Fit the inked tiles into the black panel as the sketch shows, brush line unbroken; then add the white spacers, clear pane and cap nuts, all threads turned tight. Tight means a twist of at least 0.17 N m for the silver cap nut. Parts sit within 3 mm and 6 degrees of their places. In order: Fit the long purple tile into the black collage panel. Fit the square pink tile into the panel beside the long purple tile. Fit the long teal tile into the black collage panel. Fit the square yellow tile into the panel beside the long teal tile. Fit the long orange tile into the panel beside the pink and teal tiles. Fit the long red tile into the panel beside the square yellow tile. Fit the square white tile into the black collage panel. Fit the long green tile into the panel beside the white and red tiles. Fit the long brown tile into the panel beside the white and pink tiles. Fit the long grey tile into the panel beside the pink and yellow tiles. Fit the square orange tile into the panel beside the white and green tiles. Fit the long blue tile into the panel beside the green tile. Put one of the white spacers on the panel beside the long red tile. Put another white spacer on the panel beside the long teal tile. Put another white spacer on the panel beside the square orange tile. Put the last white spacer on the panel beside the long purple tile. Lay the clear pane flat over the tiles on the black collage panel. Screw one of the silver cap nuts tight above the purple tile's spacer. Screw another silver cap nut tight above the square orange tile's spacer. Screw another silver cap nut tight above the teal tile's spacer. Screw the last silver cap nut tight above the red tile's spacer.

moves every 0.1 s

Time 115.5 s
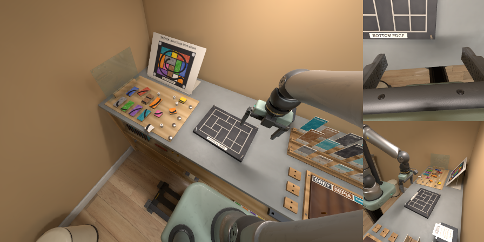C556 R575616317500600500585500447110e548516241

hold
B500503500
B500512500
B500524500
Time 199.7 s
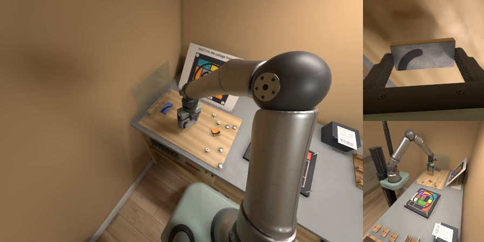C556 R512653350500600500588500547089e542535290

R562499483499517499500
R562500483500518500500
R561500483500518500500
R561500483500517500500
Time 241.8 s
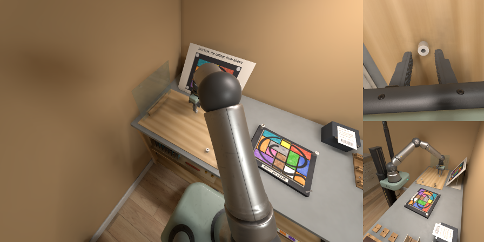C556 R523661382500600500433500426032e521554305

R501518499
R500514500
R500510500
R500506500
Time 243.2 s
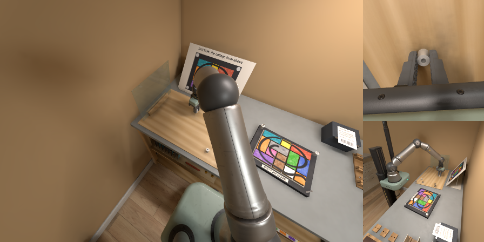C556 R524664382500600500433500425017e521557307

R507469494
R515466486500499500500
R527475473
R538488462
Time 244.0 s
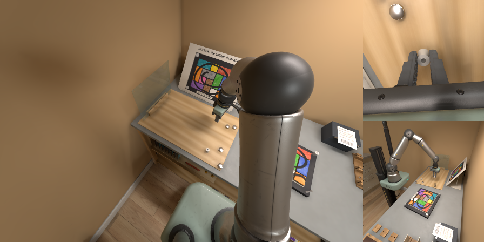C556 R553652353500600500435500424017e534534288

R546500454
R546500454
R546500454
R546500454
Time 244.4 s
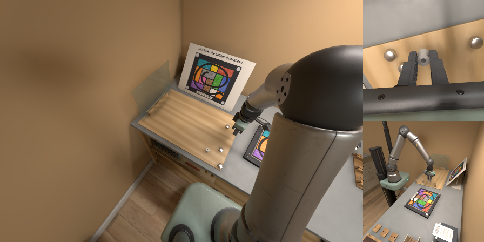C556 R573652333500600500435500424017e544527279

R546500454500499500500
R546500454
R546500454
R546500455
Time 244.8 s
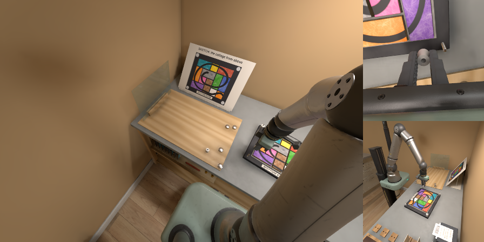C556 R594652312499600501435500424017e554524270

R547500454
R547500454499499499500
R546500454
R546500454
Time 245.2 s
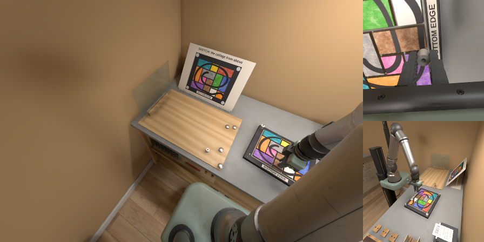C556 R614652291500600500436500423017e563523264

R546500454
R545500456
R542500459500499500500
R536501465
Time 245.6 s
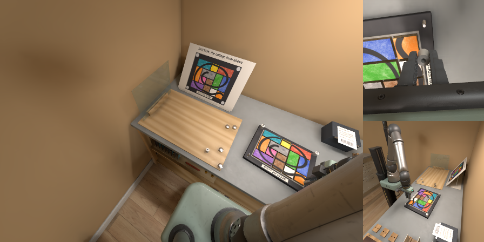C556 R634652272500600500437500422017e574525261

R523505477
R511508488
R505506496
hold
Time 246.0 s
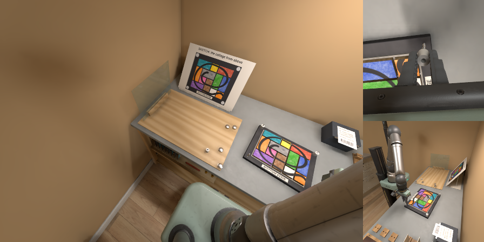C556 R638654268500600500437500422017e580527261

hold
hold
R499503500
R499506500
R499509500
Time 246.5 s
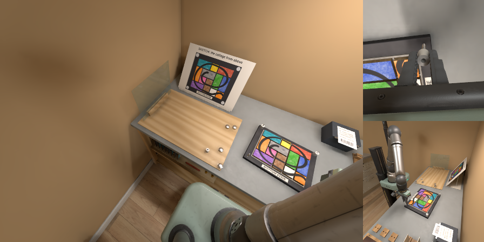C556 R638656268500600500437500423017e581527262

R499512500
R500515500
R501517500
R500514500
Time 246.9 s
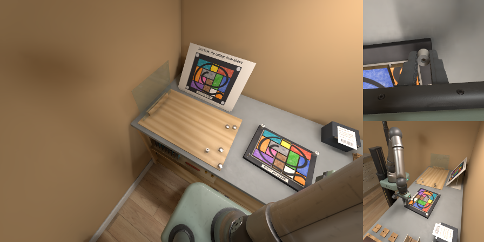C556 R638662268500600500437500422017e585530264

R500509500
R500504500
hold
hold
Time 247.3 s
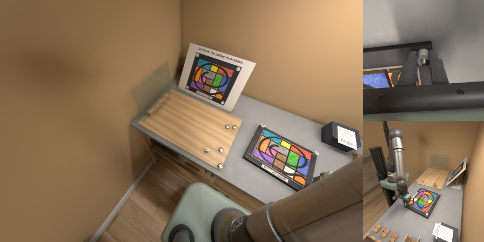C556 R638664268500600500437500423017e587531265

R500500500500500500510
R500500500500500500508
R500499500
R500492500
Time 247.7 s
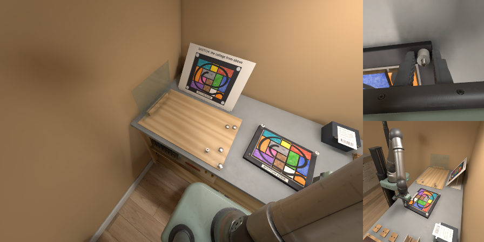C556 R638664268500600500437500423025e587531265

R499482500
R492473503
R482470508
R467479516
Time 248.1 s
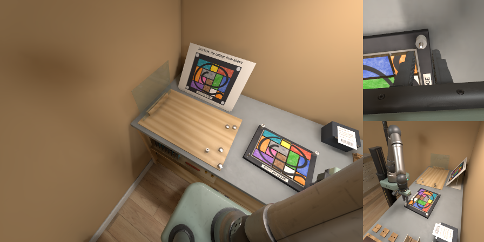C556 R634654269500600500437500422025e577525261

R454491522500501500507
R447497525
R444499526
R442500527500501501500
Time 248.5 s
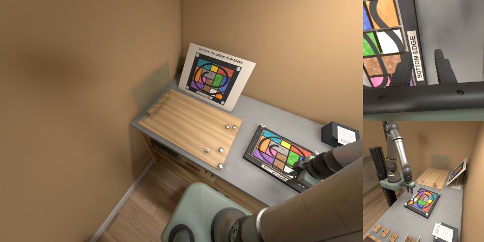C556 R612651280501600500436501423032e562520257

R442500527
R442500526
R442500527
R443500527500501500500
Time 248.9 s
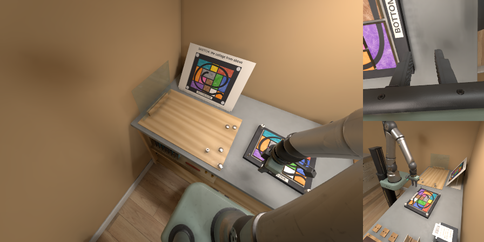C556 R586651292500600500436500424032e553518253

R442500527
R442500528
R442500528500501501500
R442500527
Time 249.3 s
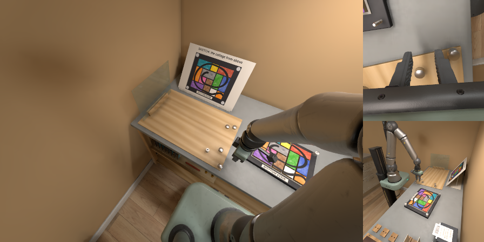C556 R560651304501600500435500424032e546518255

R443501527
R448505525501501501500
R456510521
R471515514
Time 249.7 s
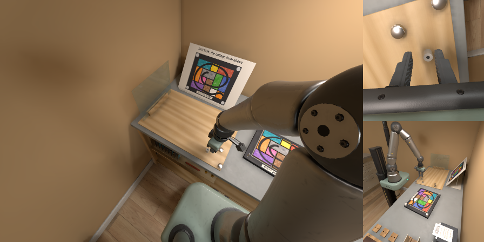C556 R538654314501600500434500425032e538521262

R486517508
R495511504
hold
hold
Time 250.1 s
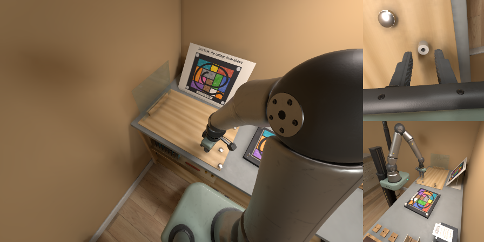C556 R534658317500600500434500425032e535523268

R500508500
R500516500
R500518500
R500515500
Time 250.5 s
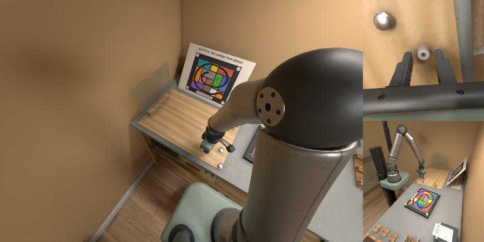C556 R534664317500600500434500425032e534525273

R500510500
R500506500
hold
hold
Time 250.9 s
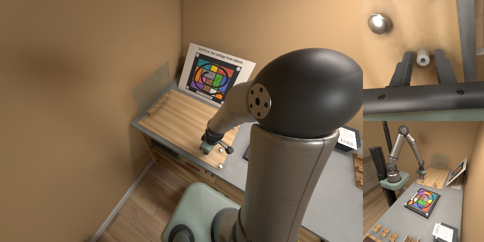C556 R534667317500600500434500425032e534527276

R501500500500500500468
hold
R500500500
hold
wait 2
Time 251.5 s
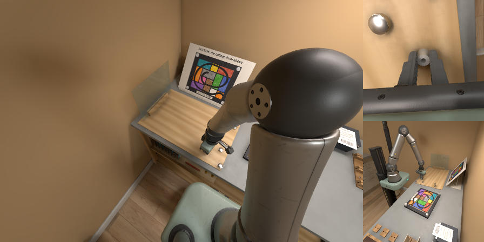C556 R534667317500600500434500425017e534527276

R500493500
R501483500
R506472499
R514467498500499500500
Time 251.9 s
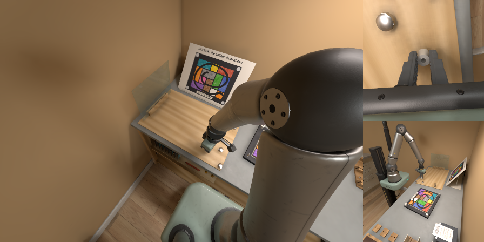C556 R535660316500600501434500425017e535523269

R528473495499498500500
R542484493499498500500
R552493493500498500500
R557498492500498500500
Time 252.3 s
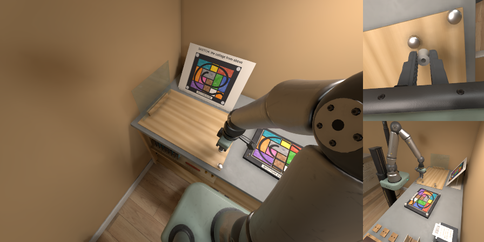C556 R552651314499600500436500423017e543520261

R558501491500498499500
R557501491500498499500
R551500492500498499500
R541501494500498500500
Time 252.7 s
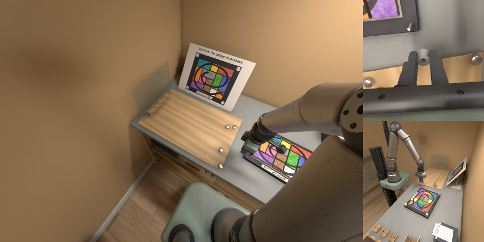C556 R577651310500600500439500421017e551520262

R526505496500498500500
R513508498
R505506500
hold
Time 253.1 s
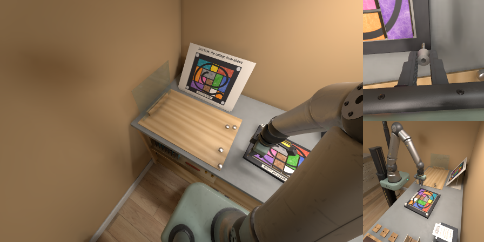C556 R584654309500600500440500420017e554522265

hold
R499500500
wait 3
R499500501
hold
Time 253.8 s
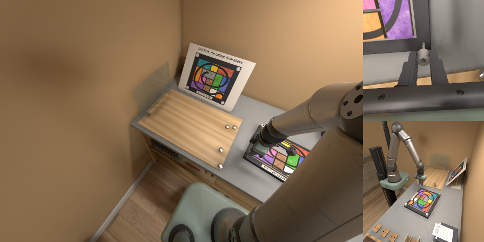C556 R584654309500600500440500420017e554522265

hold
hold
R500503500
R500506500
R500509500
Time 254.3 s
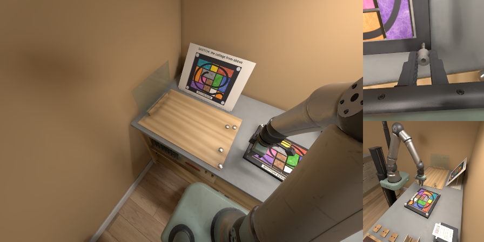C556 R584655309500600500440500420017e554522267

R500512499
R500516499
R500517500
R500514500
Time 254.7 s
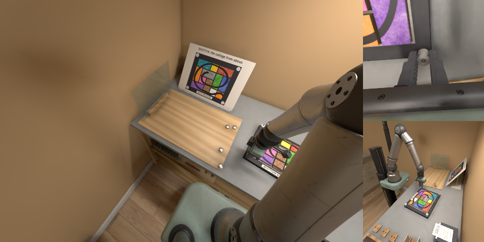C556 R584662309500600500440500420017e556525272

R500509500
hold
R500501500
hold
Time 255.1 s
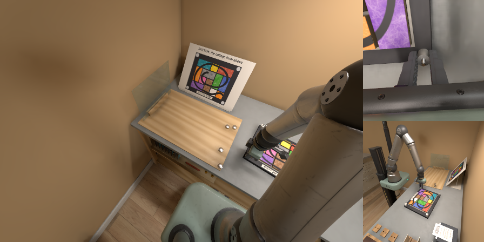C556 R584664309500600500440500420017e557526275

hold
R500500500500500500510
R500500500500500500509
hold
hold
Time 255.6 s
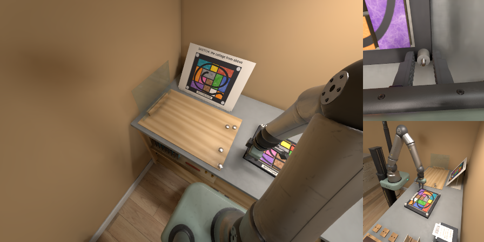C556 R584664309500600500440500420026e557526275

R500496500
R500488500
R497476502500496499500
R492463506501490499500
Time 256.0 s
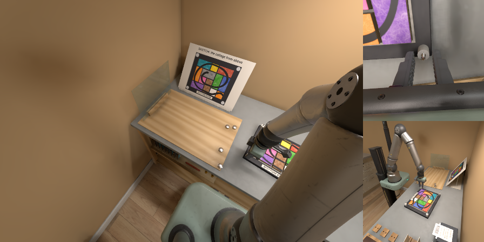C556 R583659309500600500442500419026e555524270

R483459513502479498500
R472465522504466496500
R462473529504456494511
R458478531503452493500
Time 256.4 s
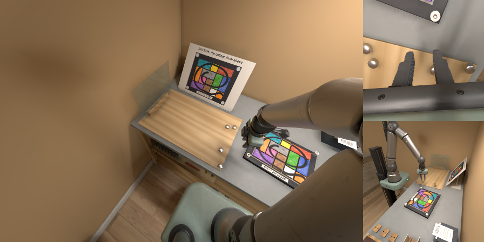C556 R572643318504600507487507401037e549518256

R456480533503451492500
R456481534503451491500
R456480534502451490500
R456480533501451489500
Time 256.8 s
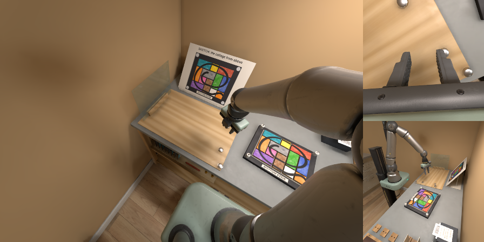C556 R552634333510598516560507420037e545518254

R455481533500452488500
R455481533500452486500
R456480533499453485500
R456480533498453484500
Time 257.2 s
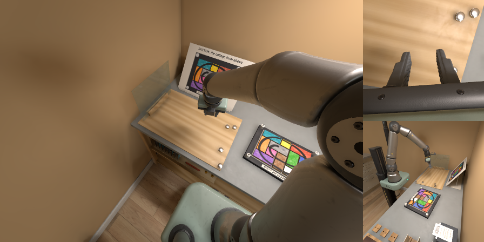C556 R533625348516596525598489482037e540519259

R456480534498453483500
R456480533498454482500
R456480533497454481500
R456481533496454480500
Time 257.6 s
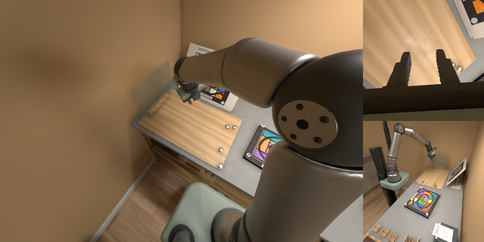C556 R513616362521592534579464550037e535523269

R455480533495455478500
R455480533495456477500
R456481533494456476500
R456482533493456475500
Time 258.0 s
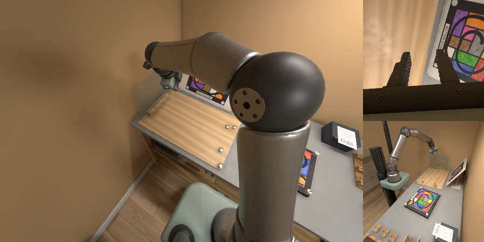C556 R493607377526587542513454588037e527531281

R455486533493457474500
R456491534493458473500
R457495533492460473500
R459498531492462473500
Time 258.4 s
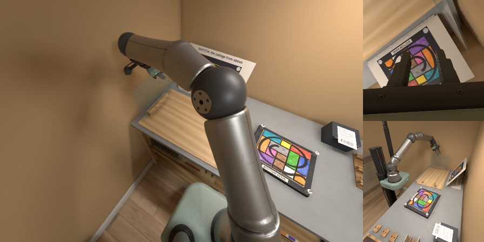C556 R474602392531581549442475578037e515546295

R467500525493468477500
R478500516495478484500
R488499509498488490500
hold
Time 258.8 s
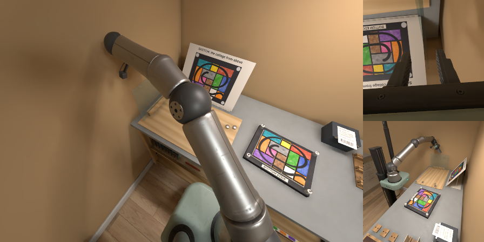C556 R463602400534577554415500553037e504559301

hold
hold
hold
R500509501
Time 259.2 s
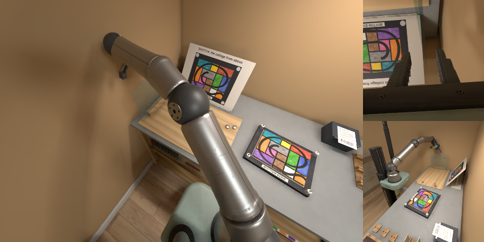C556 R463602400534577555415500553037e504559301

R500517501
R501521501
R501520500
R500517500
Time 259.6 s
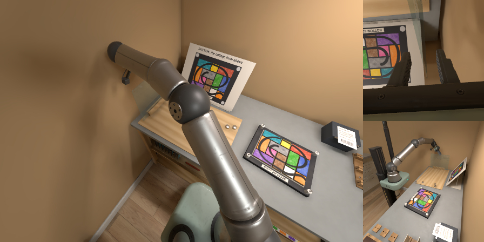C556 R463610400534577555415500553037e504560302

R499513500
R500508500
R501505500500499500500
hold
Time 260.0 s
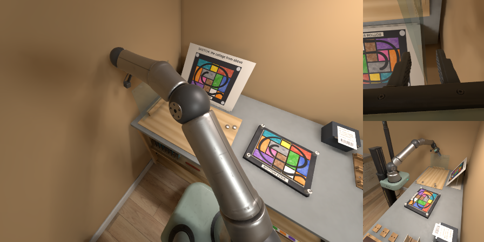C556 R463615400534577555415500552037e505560302

hold
hold
R499500500500500500464
hold
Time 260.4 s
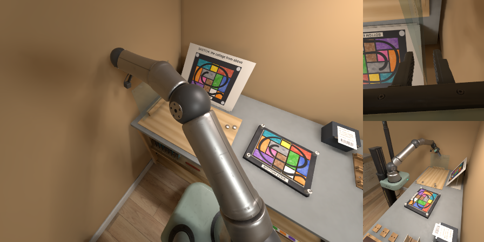C556 R463615400533577555415500552013e505560302

R500500500
hold
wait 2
R500490500
R500479500
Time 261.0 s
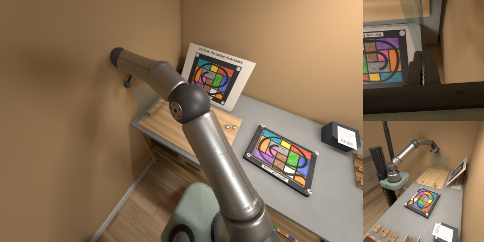C556 R463613400534577555415500552003e505560302

R500469499
R502466498
R510471494
R519479489
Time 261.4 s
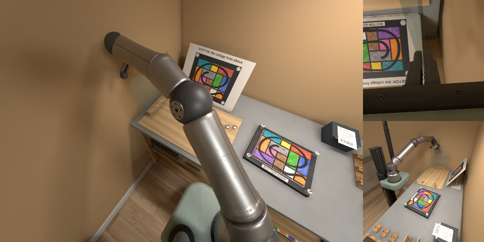C556 R465600399533577555415500552003e506556300

R522488487
R518496487
R510500492
R504500497
